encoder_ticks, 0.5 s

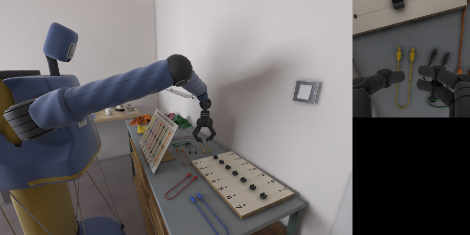R joints 109 2 -117 78 -69 23 -12, 845 122 75, 0 0 -100, -100 4 0, 22, tips 0 -23 159, 15 21 160, -15 21 160. Torso joints 563. Base. Camera 519 -889 566, 13 95 -29, 99 -14 -1
3288,2076,720,2932,1268,2315,1906,22,0,-23,159,15,21,160,-15,21,160,563,0,0,2048

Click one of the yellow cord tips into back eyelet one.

3258,2072,715,2925,1280,2291,1920,22,0,-23,159,15,21,160,-15,21,160,563,0,0,2048
